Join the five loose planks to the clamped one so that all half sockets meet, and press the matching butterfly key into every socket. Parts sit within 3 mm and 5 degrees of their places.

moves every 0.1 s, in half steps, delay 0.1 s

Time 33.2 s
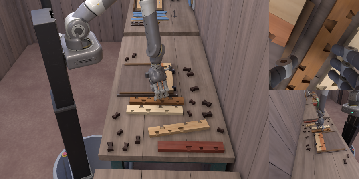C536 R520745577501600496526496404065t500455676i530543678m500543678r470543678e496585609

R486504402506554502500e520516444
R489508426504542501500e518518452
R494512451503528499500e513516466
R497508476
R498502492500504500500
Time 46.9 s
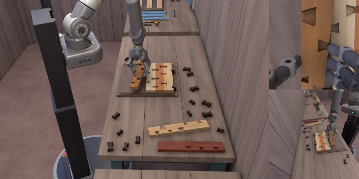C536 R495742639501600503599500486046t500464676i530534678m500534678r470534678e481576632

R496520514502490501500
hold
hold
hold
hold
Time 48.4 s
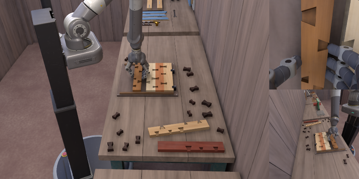C536 R494750641502600503600498494046t500464676i530534678m500534678r470534678e489583628

R499508502
R499506502
R502502501498500499500
hold
hold
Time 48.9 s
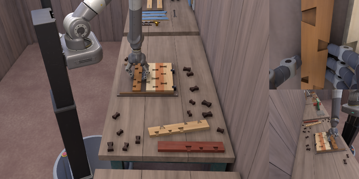C536 R494752641502600500600498494046t500464676i530534678m500534678r470534678e487584634

hold
Rt500510498i500494499m500494499r500495499
R500500500t500501500i500499500m500499500r500499500
Rt500498500i500502500m500501500r500501500
Rt500497500i500503500m500503500r500503500
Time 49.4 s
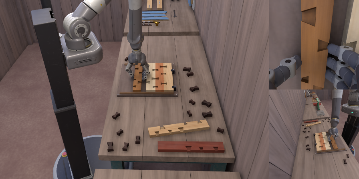C536 R494752642502600500600498493049t500462676i530535678m500535678r470535678e487584633

Rt500497500i500504500m500504500r500504500
Rt500494500i500506500m500507500r500506500
Rt500495500m500505500
hold
hold
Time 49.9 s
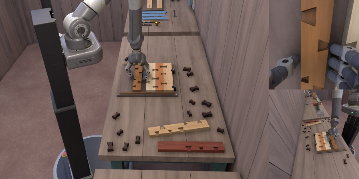C536 R494752642502600500600498494060t500457676i530541678m500541678r470540678e487584633

hold
R498498499499500494500e516500472
R496494499498500484500m500502500r500502500e529502445
R496490499498500477500m500501500r500501500
R495488504499500476500
R501490506499500480500
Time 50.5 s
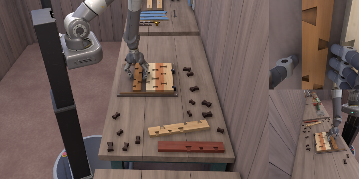C536 R493750641514599499599486494062t500456676i530541678m500542678r470542678e492585624

R513496502499500490500
R524500499
R531500497
R530500498e502498489
R527500499t500501500e503500492
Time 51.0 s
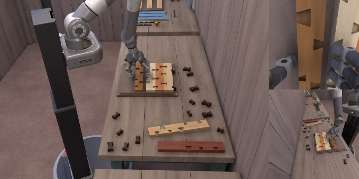C536 R499749642521598499598479494063t500455676i530541678m500542678r470542678e493585623

R521500497
R518498498t500502500
R513500499t500504500
hold
Rt500506499
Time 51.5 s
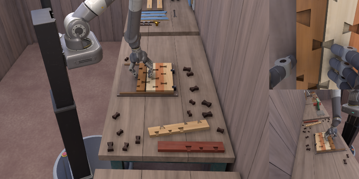C536 R503749641520598498598479494064t500454676i530541678m500542678r470542678e492585623

hold
Rt500505499
Rt500503499i500502500m500502500r500502500
R501484496t500500499i500504500m500504500r500504500
R498462492500496500500t500499500
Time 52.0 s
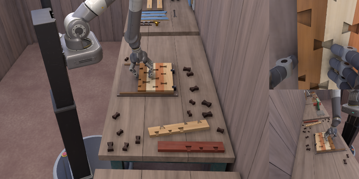C536 R503749641521598498598479494064t500455676i530542678m500542678r470542678e492584623

R509460458501482503500t500498500
R525474416499466504500t500497500
R541488388499454504500t500497500
R546496380498450506500
R545498381498450506500
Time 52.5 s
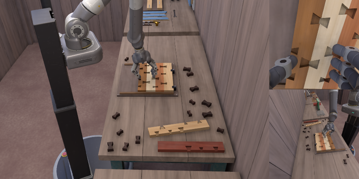C536 R509742622518598503596482521069t500453675i530545678m500545678r470545678e490576603

R542498382498450506500
R543500380498450506500
R545500381497450505500
R544500383495450504500
R544500383495452504500
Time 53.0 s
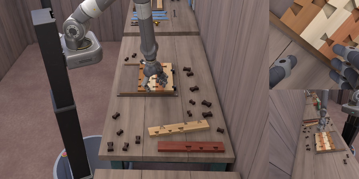C536 R521742590509599508575488565069t500453675i530545678m500545678r470545678e490578577

R545500381495452504500e497520436
R545500381493450503500
R546498384493450503500
R545500386494450501500
R544500383494450501500
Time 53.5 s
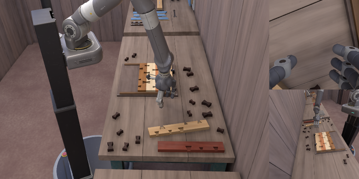C536 R532742557502600506537494593069t500453675i530545678m500545678r470545678e488585559

R544500383493450500500
R542504389493452500500
R540510397493456500500
R531520417494466498500
R520530448497478498500
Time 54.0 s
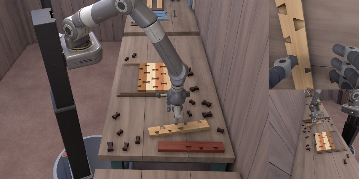C536 R543743526499600501493499600069t500452675i530545678m500545678r470545678e487597543

R508524477498488499500
hold
hold
hold
hold
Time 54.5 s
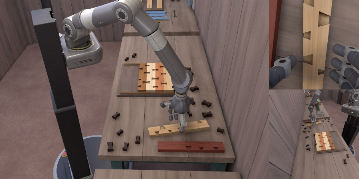C536 R545747521500600500485500599070t500452675i530545678m500545678r470545678e488600541

R502518501
R501534503
R499536502
R500528500
R500516500
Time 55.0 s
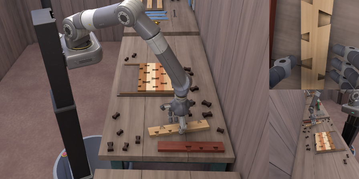C536 R545754521500600500486500599070t500452675i530545678m500545678r470545678e490605541

hold
hold
hold
Rt500508500i500491500m500491500r500492500
Rt500512500i500488500m500488500r500488500
Rt500512500i500488500m500488500r500488500
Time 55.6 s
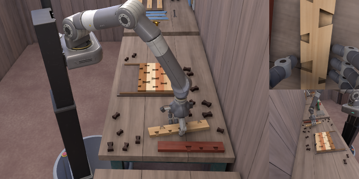C536 R545755521500600500485500599059t500457676i530539678m500539678r470540678e490606541

Rt500511500i500495500m500494500r500494500
Rt500503499i500498499m500498499r500499499
Rt500510497i500494498m500494498r500495498
Rt500518495i500490497m500490497r500490497
Rt500521495i500489498m500489498r500489498
R499486504t500521495i500489498m500489498r500489498
R501464510500502500500
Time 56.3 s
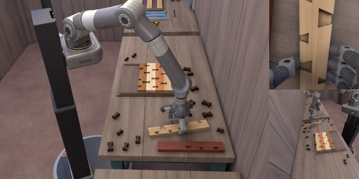C536 R545754521500600500485500599050t500462675i530536678m500536678r470536678e490605541

R502446530500506500500t500520495i500488498m500488498
R500442562500512500500
R501452592500518500500
R502472609500520500500
R502488616500522500500
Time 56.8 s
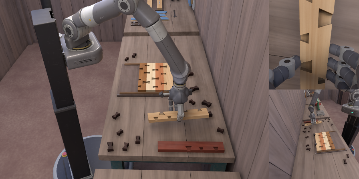C536 R546742540501600500498500600050t500462675i530535678m500536678r470536678e490592553

R500494615499524502500e526476584
R502492616501522503500e523480585
R502492616502522501500e518484581
R499494617502522501500
R502494616500522500500
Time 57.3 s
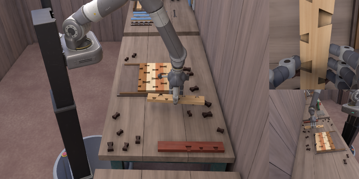C536 R546740573500600500520500598050t500462675i530535678m500536678r470536678e496586576

R501494614500520500500
R500494608500520500500
R500494591500518500500
R500494569500514500500
R500496543502508501500
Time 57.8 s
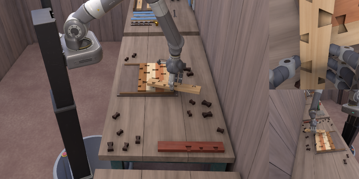C536 R547739599500600499538501593050t500462675i530535678m500536678r470536678e497584596

R501498517
hold
R500498500501500498500
hold
R500498500
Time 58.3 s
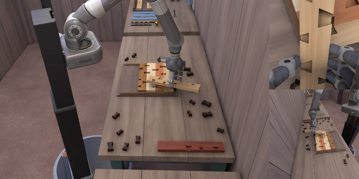C536 R547739602500600500539500592050t500462675i530535678m500536678r470536678e497584597

B496500500
B484500500
B469500500
B456500500
B448500500
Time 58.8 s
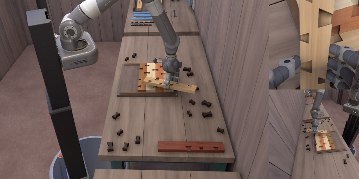C536 R536739598500600500539500592050t500462675i530535678m500536678r470536678e486585593

B447500500
B452500500
B462500500
B476500500
B492500498
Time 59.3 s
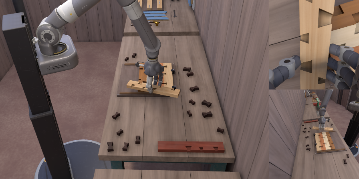C536 R513739589501600500539499592050t500462675i530535678m500536678r470536678e464584585

B504500488
B512500471
R502500497 B517499454
B520499442
R501500496 B522499437
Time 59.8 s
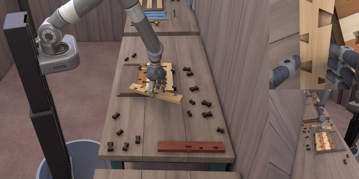C536 R520739573500600500550500586050t500462675i530535678m500536678r470536678e470584575

B523499437
B521499442
B517499452
B512499467
R498496503 B506500485
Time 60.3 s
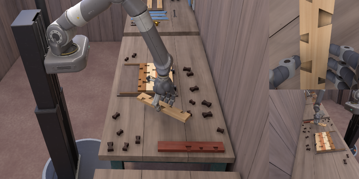C536 R526739546500600500566500575050t500462675i530535678m500536678r470536678e478585557

R498498506
hold
hold
R501498498
hold
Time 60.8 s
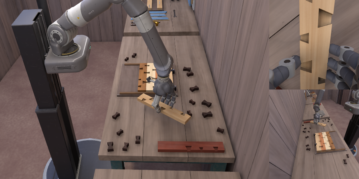C536 R526739546500600500567500575050t500462675i530535678m500536678r470536678e478584557

hold
R487500527500506500500
R474500554500514500500
R459500583500522500500
R450502601502528501500
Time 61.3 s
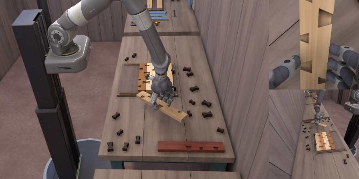C536 R521739557500600501574499568050t500462675i530535678m500536678r470536678e478582565

R446502611502530501500
R447502613501530503500
R445502612501528503500
R444504614502528501500
R444504614502530501500
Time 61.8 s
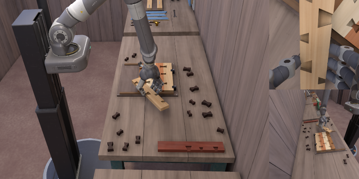C536 R507741588500600501590500544050t500462675i530535678m500536678r470536678e476577587

R445502612502530501500
R447502613502530501500
R444502614502530501500
R444502614502530501500
R445502612502530501500
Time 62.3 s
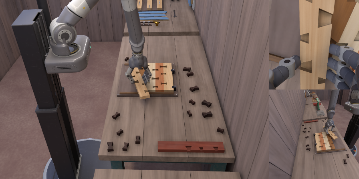C536 R492742620500600502599500515050t500462675i530535678m500536678r470536678e469576612

R446504606502528501500
R451508599503526499500
R465516575503520499500
R476520547502512501500
R488512521
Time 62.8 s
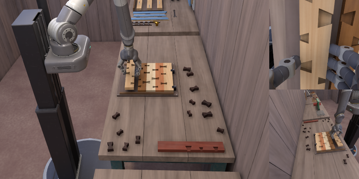C536 R480745643500600503600500494050t500462675i530535678m500536678r470536678e460580630

hold
hold
hold
R503508499501502498500
R503514499
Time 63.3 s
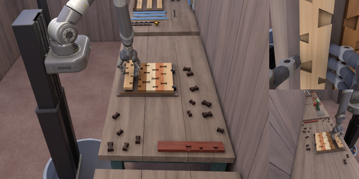C536 R480746644501600504600500493050t500462675i530535678m500536678r470536678e461581630

R501516498
R501516498
R501510496
R498504492
R497504493
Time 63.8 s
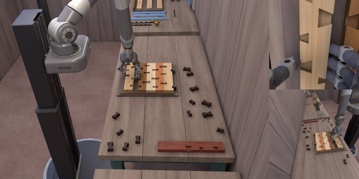C536 R481750643501600504600500493050t500462675i530535678m500536678r470536678e465584630

R501506498496502499500
R502508501
R499508502496500499500
hold
R500500500
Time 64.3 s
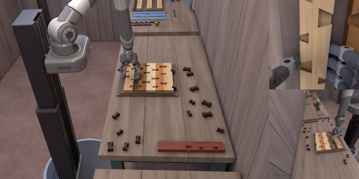C536 R481752643501600501600499492050t500462675i530535678m500536678r470536678e463586635

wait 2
R500500500t500515496i500491498m500491498r500492499
Rt500505499i500497499m500497499r500497500
Rt500499500i500501500m500501500r500501500
Rt500498500i500502500m500502500r500502500
Rt500497500i500503500m500503500r500503500
Rt500496500i500504500m500504500r500504500
Rt500494500i500506500m500506500r500506500
Rt500496500r500504500
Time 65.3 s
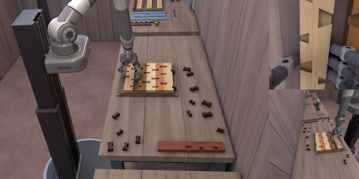C536 R481752643501600501600499492060t500457676i530540678m500540678r470541678e463586635

Rr500503500
hold
hold
R498494499499500490500
R497490501497500479500i500502499
R492488502497500476500
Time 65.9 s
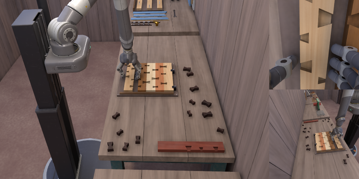C536 R481751643506600500600494492065t500455675i530543678m500543678r470543678e460584637

R493488503497500476500
R509494501498500484500i500500501
R520498499i500500501
R528502497
R531500497i500499500
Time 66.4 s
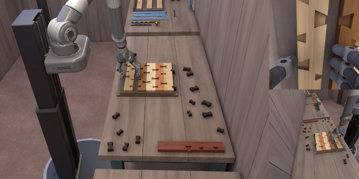C536 R483749643520598499598480492066t500454676i530544678m500543678r470543678e456584640

R528500497
R524500499
R520500499t500501501
R513500499
hold
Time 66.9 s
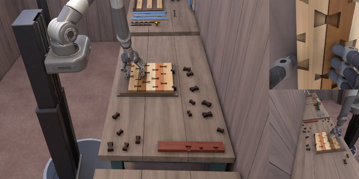C536 R489749642520598498598480492067t500453676i530544678m500543678r470543678e457585639

Rt500502500
hold
hold
R498478496i500501500m500501500r500501500
R500458486500504500500
R517462449500516500500
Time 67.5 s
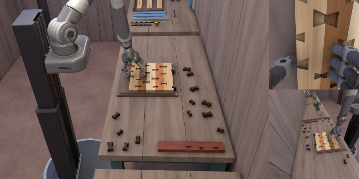C536 R490746642520598499598480492067t500453676i530544678m500544678r470543678e454581638

R535478411501526503500t500500499
R550492389501530506500t500499500
R553498384501532506500
R551498387501534506500t500499500
R550498389501534503500
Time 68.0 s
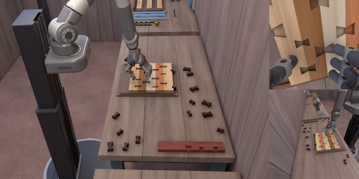C536 R500742616516599495593484467067t500454676i530544678m500544678r470544678e467578618

R551500387501534503500
R552500386502534504500
R550500384502534504500e533514443
R552500386502532504500e529518452
R552500388503532502500e530522455
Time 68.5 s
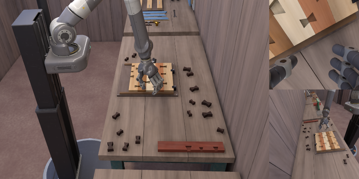C536 R514742584510599493578488439067t500453676i530544678m500544678r470544678e476581601

R551500387502534501500e530524455
R552498386502534501500
R550498384503532502500
R550500384503532502500
R552500386503534502500
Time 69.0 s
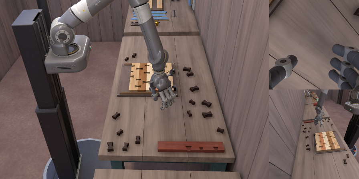C536 R527742553505600494555492417067t500453676i530544678m500544678r470544678e485590588

R552500388503534502500
R551500387502532501500
R550500384503532499500
R552498386503534499500
R550498384503532499500
